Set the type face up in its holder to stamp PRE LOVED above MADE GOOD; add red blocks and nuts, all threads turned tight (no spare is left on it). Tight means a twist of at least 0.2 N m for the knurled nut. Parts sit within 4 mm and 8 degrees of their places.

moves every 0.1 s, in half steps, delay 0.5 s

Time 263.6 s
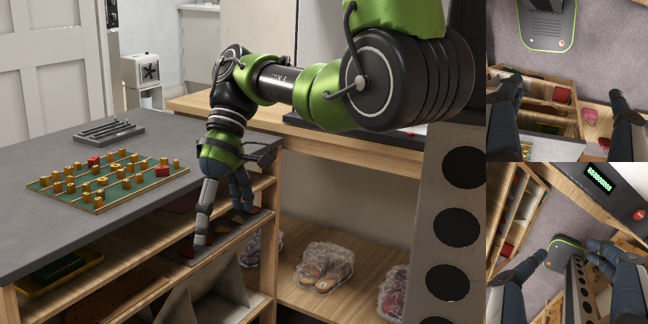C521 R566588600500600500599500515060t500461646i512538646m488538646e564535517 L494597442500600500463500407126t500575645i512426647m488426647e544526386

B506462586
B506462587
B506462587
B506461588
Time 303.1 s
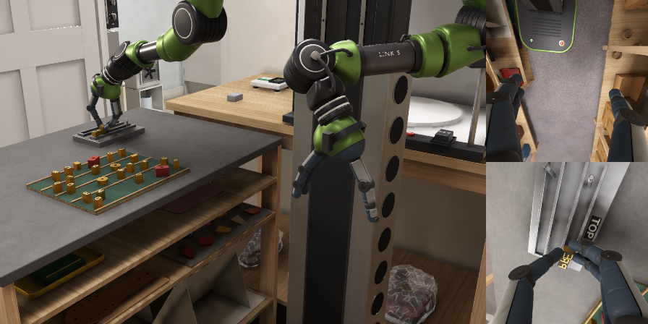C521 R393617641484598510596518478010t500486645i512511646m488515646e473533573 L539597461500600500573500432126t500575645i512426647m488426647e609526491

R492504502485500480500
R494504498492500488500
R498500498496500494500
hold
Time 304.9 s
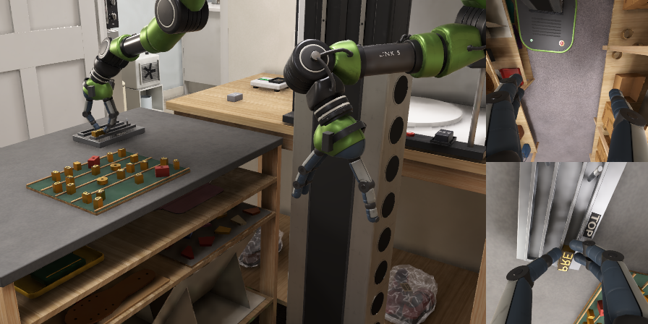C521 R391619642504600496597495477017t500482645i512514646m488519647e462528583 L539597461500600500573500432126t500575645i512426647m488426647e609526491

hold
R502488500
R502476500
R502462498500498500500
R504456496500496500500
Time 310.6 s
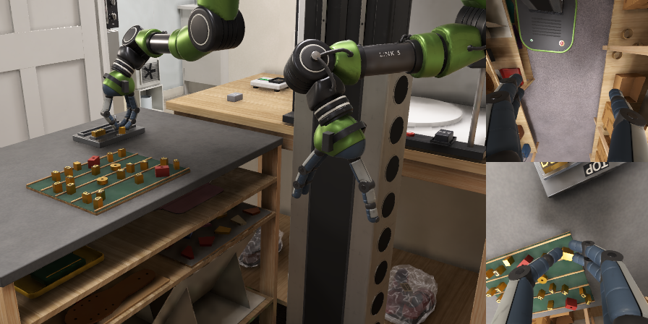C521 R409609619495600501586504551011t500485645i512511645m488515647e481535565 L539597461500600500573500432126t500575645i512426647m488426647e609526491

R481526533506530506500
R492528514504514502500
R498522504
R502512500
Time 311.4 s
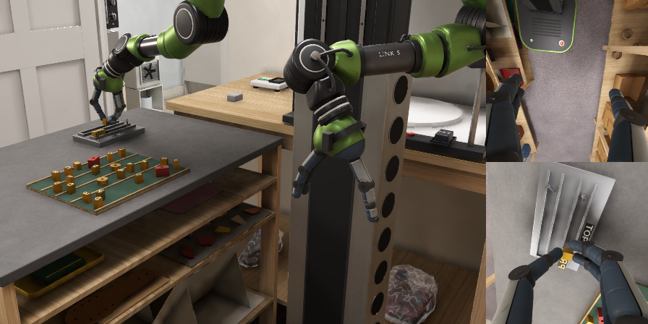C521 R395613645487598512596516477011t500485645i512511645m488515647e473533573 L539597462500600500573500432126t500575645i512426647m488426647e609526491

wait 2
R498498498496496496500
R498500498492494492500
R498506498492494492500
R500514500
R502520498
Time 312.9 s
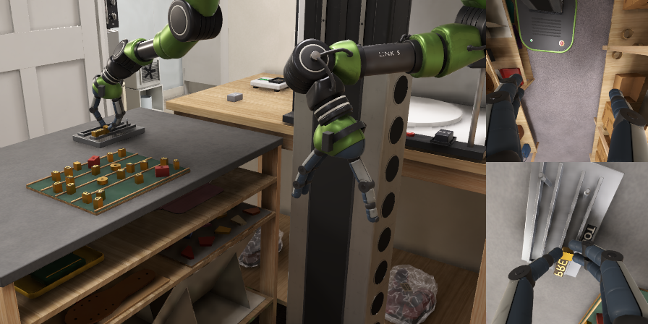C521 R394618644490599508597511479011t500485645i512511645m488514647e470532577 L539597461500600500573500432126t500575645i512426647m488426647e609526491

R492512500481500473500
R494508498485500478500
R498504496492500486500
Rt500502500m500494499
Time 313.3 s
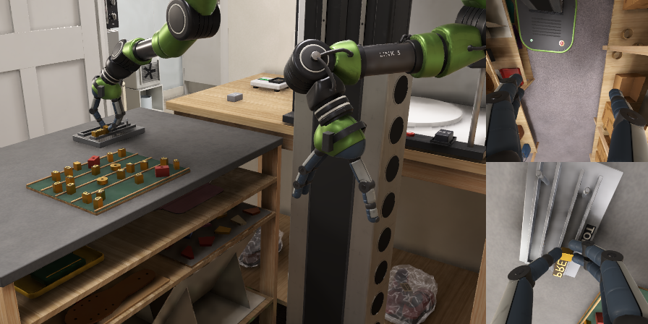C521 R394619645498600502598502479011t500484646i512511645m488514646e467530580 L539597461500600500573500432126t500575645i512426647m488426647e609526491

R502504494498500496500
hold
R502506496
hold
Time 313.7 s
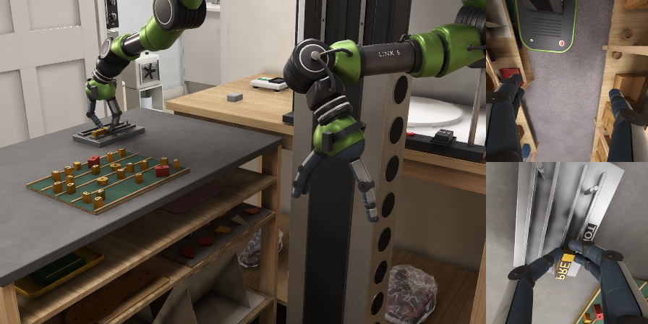C521 R393620645509599495597490479010t500487644i512511645m488516647e459526587 L539597462500600500573500432126t500575645i512426647m488426647e609526491

R504506496
R504498496
R504484496
R504474496m500492497
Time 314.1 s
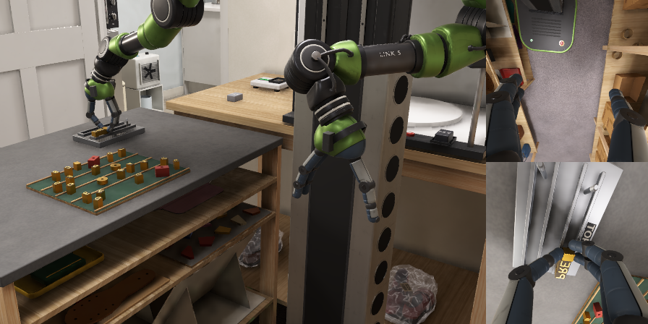C521 R393620645510599495597489479010t500487644i512511645m488516648e458526588 L539597461500600500573500432126t500575645i512426647m488426647e609526491

R502466498
R502470498m500494498
hold
hold
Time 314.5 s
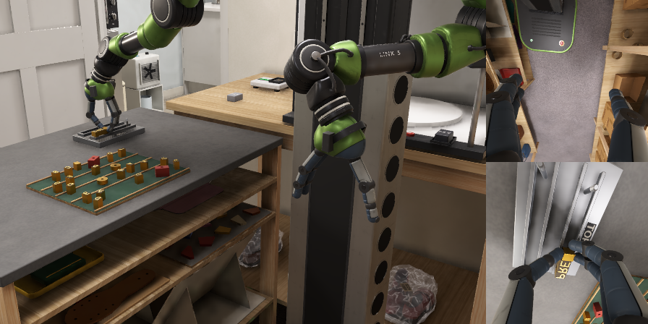C521 R393619644510599494597489479011t500485645i512511645m488515647e459526587 L539597462500600500573500432126t500575645i512426647m488426647e609526491

hold
hold
hold
hold
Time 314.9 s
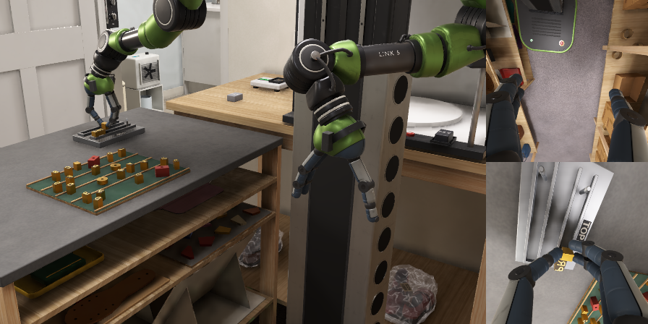C521 R393615644510599494597489479011t500485645i512511645m488514647e461527585 L539597461500600500573500432126t500575645i512426647m488426647e609526491

hold
hold
hold
hold
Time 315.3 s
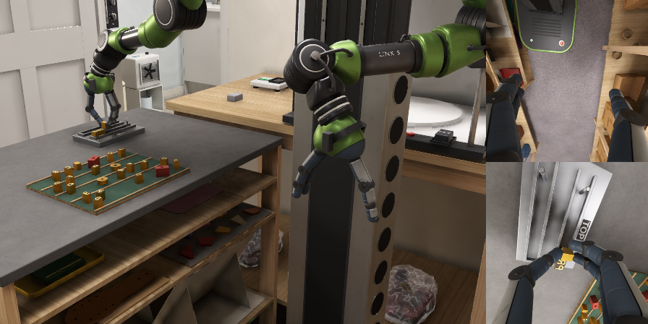C521 R393615644511599494597488479011t500485645i512511645m488514647e460527585 L539597462500600500573500432126t500575645i512426647m488426647e609526491

R502488500
R502478500
R502466500500500502500
R504464498502500506500
R506474500506500516500
R510492500513500528500
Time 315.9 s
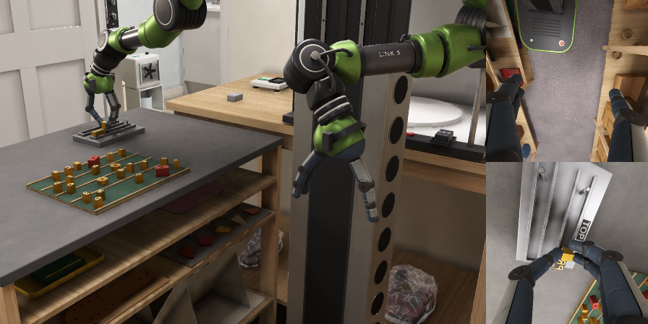C521 R393615644511599494597488479011t500485645i512511645m488514647e461527585 L539597462500600500573500432126t500575645i512426647m488426647e609526491

R510512502513500532500
R510526504513502528500
R508526502
R504524500504500508500
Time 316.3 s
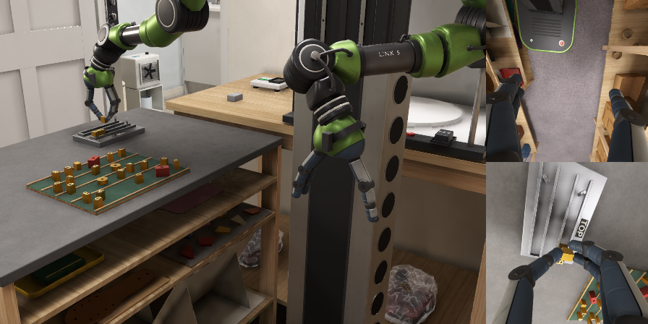C521 R393609644507600495597492479011t500485645i512511645m488514647e463529583 L539597462500600500573500432126t500575645i512426647m488426647e609526491

hold
hold
R502500500
hold
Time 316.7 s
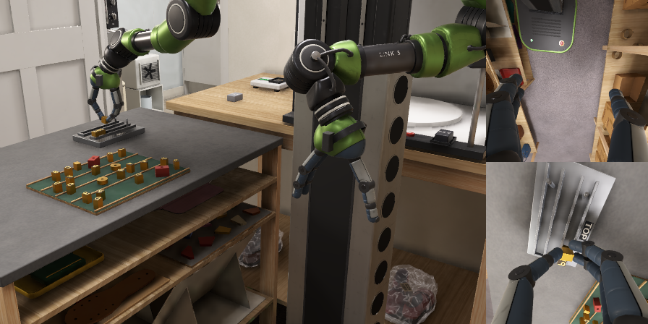C521 R394613645492600502597509478011t500485645i512511645m488514647e470531578 L539597461500600500573500432126t500575645i512426647m488426647e609526491

hold
hold
hold
hold
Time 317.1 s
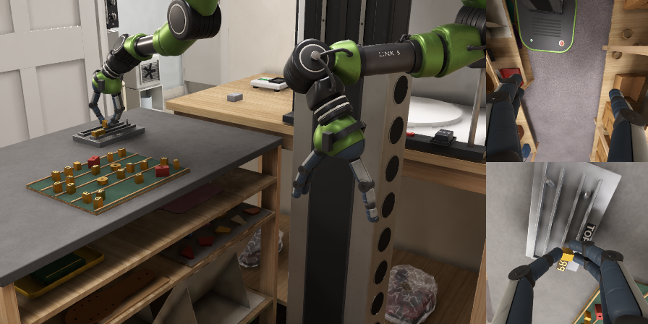C521 R394614645490599503597510479011t500485645i512511645m488514647e470531578 L539597462500600500573500432126t500575645i512426647m488426647e609526491

R502498502
R502506502
R502514500
R502518498
R502516498
R502512498
R504508498
R506506498498502498500
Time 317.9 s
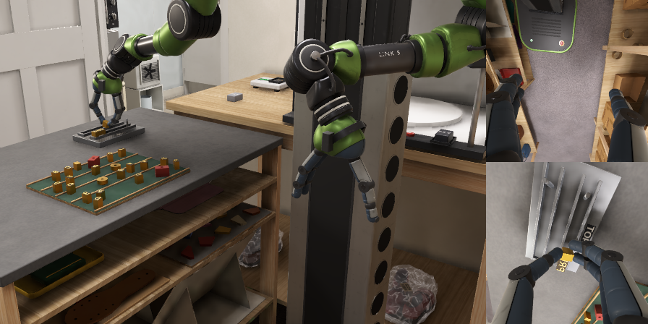C521 R394615645490600503597510479011t500485645i512511645m488514647e469531579 L539597461500600500573500432126t500575645i512426647m488426647e609526491

R504504498496502496500
R500506500492500486500
R494506500485500478500
R492508502481500475500
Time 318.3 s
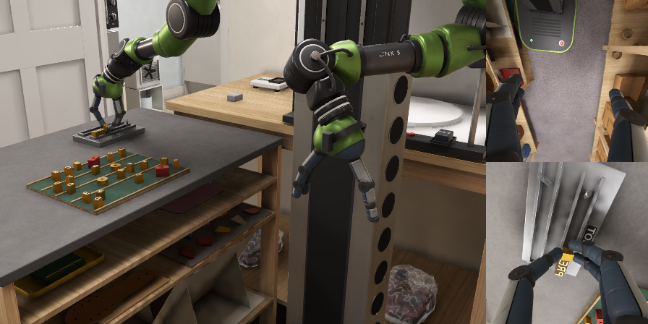C521 R394618645490600503597510479011t500485645i512511645m488514647e469531579 L539597462500600500573500432126t500575645i512426647m488426647e609526491

R492508500481500475500
R492506500485500480500
R496506496492500486500
hold
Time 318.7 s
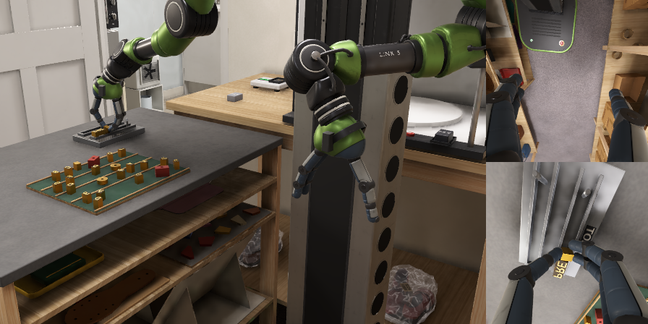C521 R394619645499600497598501478011t500485646i512511645m488514647e466529583 L539597461500600500573500432126t500575645i512426647m488426647e609526491

hold
hold
R502492496
R502480496
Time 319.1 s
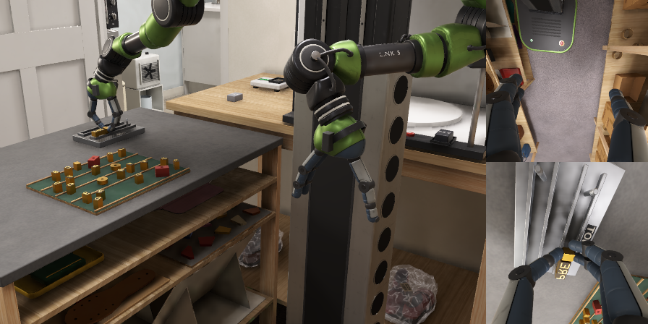C521 R393620645509599490597489478010t500487644i512511645m488516648e457524590 L539597462500600500573500432126t500575645i512426647m488426647e609526491

R502470496
R502466498
R502476498
hold
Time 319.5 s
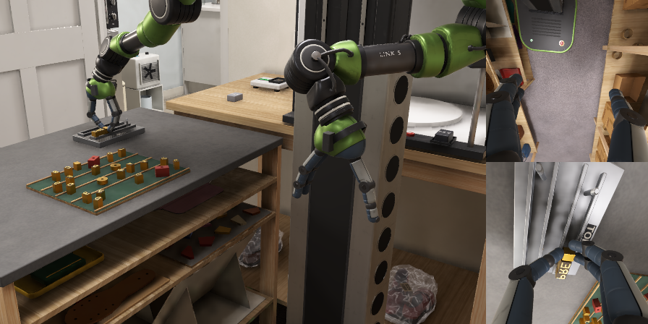C521 R393620645510599489597488478010t500486645i512511645m488515648e457524591 L539597462500600500573500432126t500575645i512426647m488426647e609526491

R502494500
hold
hold
hold
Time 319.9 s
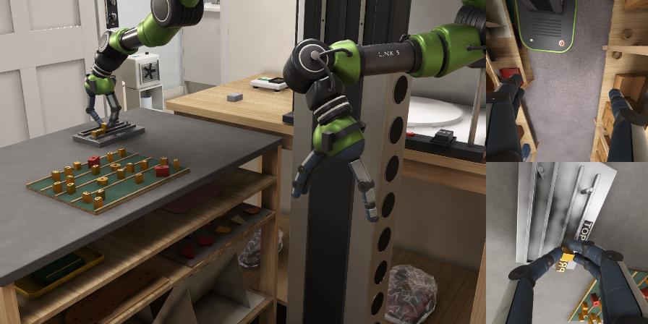C521 R393615645510599489597488478011t500486645i512511645m488515647e459526588 L539597461500600500573500432126t500575645i512426647m488426647e609526491

hold
hold
hold
R502488500
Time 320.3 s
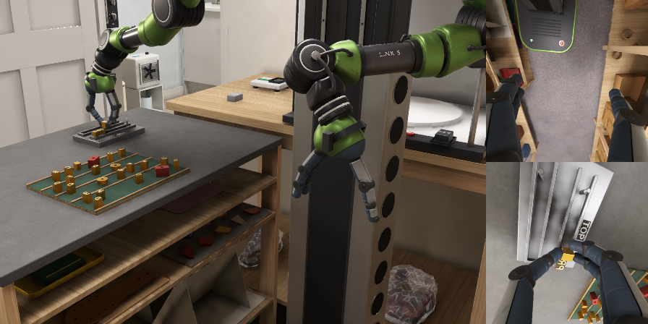C521 R393615645510599489597488478011t500485645i512511645m488515647e459526588 L539597462500600500573500432126t500575645i512426647m488426647e609526491

R500478500
R502466500
R502464498502500504500
R508474498510500516500
R512490500517500528500
R512512500519500531500
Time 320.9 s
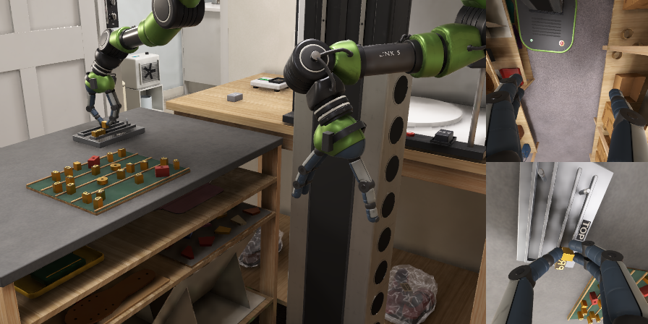C521 R393614645510599489597488478011t500485645i512511645m488515647e460526588 L539597462500600500573500432126t500575645i512426647m488426647e609526491

R510524500517500528500t500502499m500493497
R506528500510500518500
R504522500
R502514500
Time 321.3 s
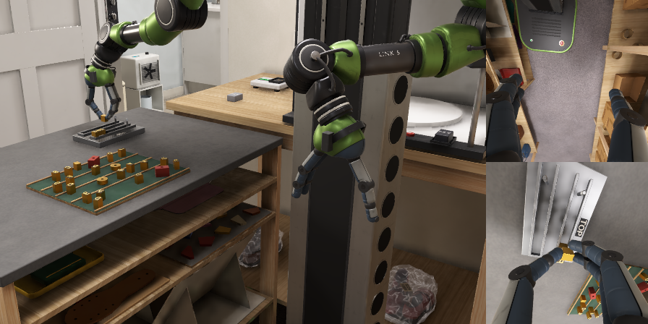C521 R393609645505600492597493478011t500485645i512511645m488515647e465529583 L539597462500600500573500432126t500575645i512426647m488426647e609526491

hold
hold
hold
hold
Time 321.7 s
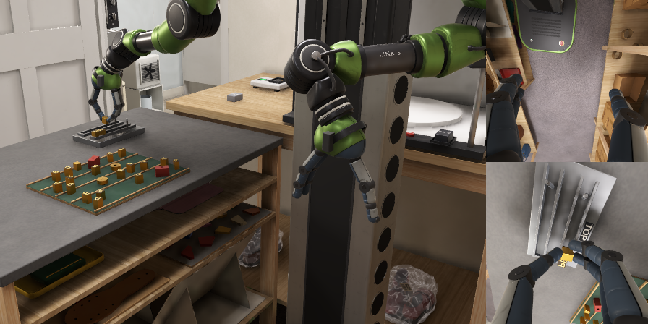C521 R394613645491600501597509478011t500485645i512511645m488514647e469531579 L539597461500600500573500432126t500575645i512426647m488426647e609526491

hold
hold
R500506498504500504500
R502516498508500508500
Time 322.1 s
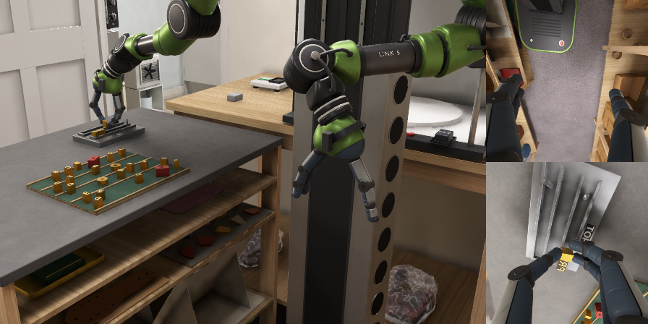C521 R394614645490600501597510478011t500484645i512511645m488514647e469531579 L539597462500600500573500432126t500575645i512426647m488426647e609526491

R504520496
R504518498504500506500
R504512498
R506508496
R506506496498500498500
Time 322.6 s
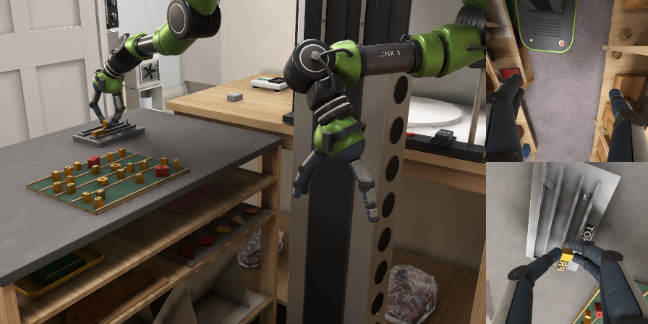C521 R394615646489599502597511478011t500484645i512511645m488514647e470531578 L539597462500600500573500432126t500575645i512426647m488426647e609526491

R504506496496500494500
R498506500492500486500
R494506502485500478500t500504499m500496499
R492506502483498474500
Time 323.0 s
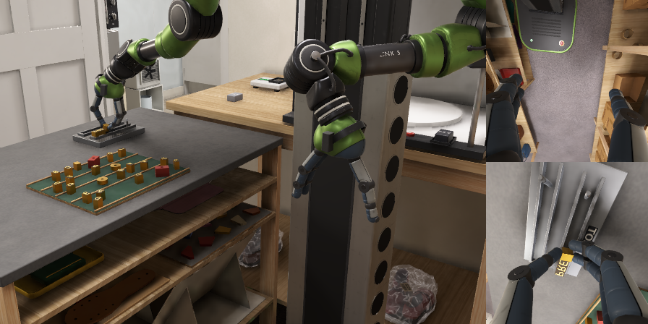C521 R394618645486599505597515479011t500484645i512511645m488514647e470532578 L539597461500600500573500432126t500575645i512426647m488426647e609526491

R490506502481500475500
R492506500485500480500
R496506498492500486500
hold
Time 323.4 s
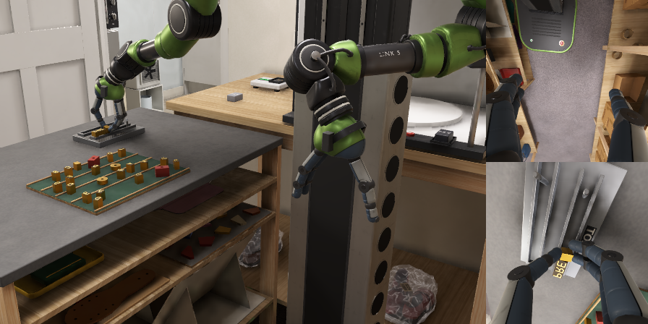C521 R395619645491600502597510478011t500484646i512511645m488513646e467530581 L539597461500600500573500432126t500575645i512426647m488426647e609526491

hold
hold
R502492496
R502478496
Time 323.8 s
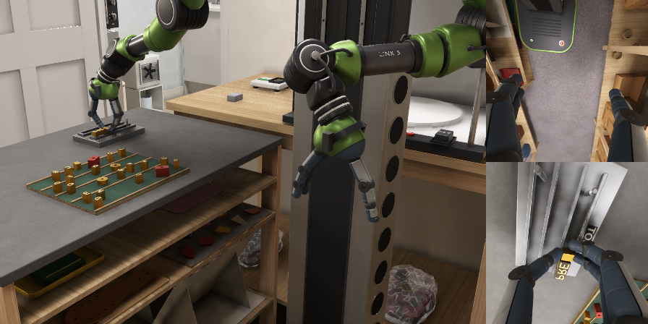C521 R393620645504600492597494478010t500486645i512511645m488515647e460526588 L539597462500600500573500432126t500575645i512426647m488426647e609526491

R502468496t500501500m500492497
R502466498500500500500
R502476498
hold
